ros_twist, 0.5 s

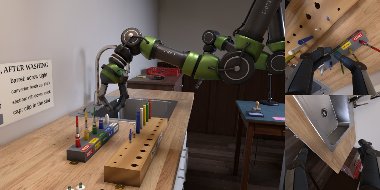R 391 -338 202, 67 -27 -70, 64 -27 72, 126, tips 0 -75 146, 12 74 147, -12 74 147. L 586 264 150, 0 0 -100, 70 72 0, 5, tips 0 12 143, 12 -10 145, -12 -11 145. Base. Camera 260 1032 365, 27 -94 -20, -96 -28 2

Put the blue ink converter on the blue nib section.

right_twist: {linear: {x: 0.000, y: 0.001, z: 0.000}, angular: {x: 0.00, y: 0.00, z: 0.00}}
right_gripper: {position: 0.126}
right_thumb: {thumb_x: 0.000, thumb_y: 0.000, thumb_z: 0.000}
right_index: {index_x: 0.000, index_y: 0.000, index_z: 0.000}
right_middle: {middle_x: 0.000, middle_y: 0.000, middle_z: 0.000}
left_twist: {linear: {x: -0.105, y: 0.058, z: -0.075}, angular: {x: 0.00, y: 0.00, z: -0.11}}
left_gripper: {position: 0.012}
left_thumb: {thumb_x: 0.000, thumb_y: 0.006, thumb_z: 0.003}
left_index: {index_x: 0.000, index_y: -0.007, index_z: 0.002}
left_middle: {middle_x: 0.000, middle_y: -0.006, middle_z: 0.002}
cmd_vel: {linear: {x: 0.000, y: 0.000}, angular: {z: 0.000}}
